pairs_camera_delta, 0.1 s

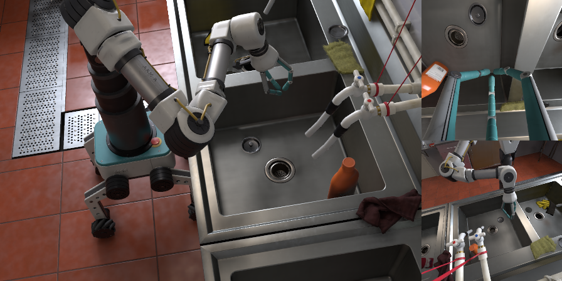R 221 -162 1600, 41 49 77, 38 -86 34, 10, tips 0 -11 199, 10 5 199, -10 6 199. Base. Camera 1441, -8 -59 -81

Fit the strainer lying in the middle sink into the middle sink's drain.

position x=-9 y=-65 z=+21 rotation rx=+5.1 ry=+2.3 rz=+4.7 grip=+1 thumb thumb_x=+0 thumb_y=+0 thumb_z=-1 index index_x=+0 index_y=+0 index_z=-1 middle middle_x=-1 middle_y=+0 middle_z=+0 | base forward=+0 left=+0 turn_left=+0.0
